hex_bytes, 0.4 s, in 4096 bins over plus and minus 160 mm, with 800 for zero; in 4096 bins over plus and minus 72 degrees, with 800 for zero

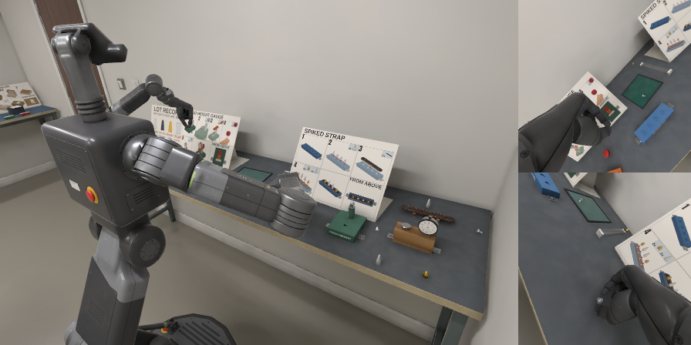R 65 679 963, 0 100 0, 11 0 99, 9, tips 15 30 124, 15 65 126, 6 44 74, -9 40 66, -22 39 60. L -354 393 1285, 0 100 0, -77 0 -63, 0, tips 15 -42 124, 17 -53 126, 6 -44 69, -10 -40 61, -22 -40 56. Base. Camera 699, -3 45 89, 100 7 0

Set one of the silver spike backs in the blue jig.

7FA80380C80180F800E7A800800800800800800800800800800800800800800800800800800800800800FFF800800800800800800800800800800800800800800800800800800
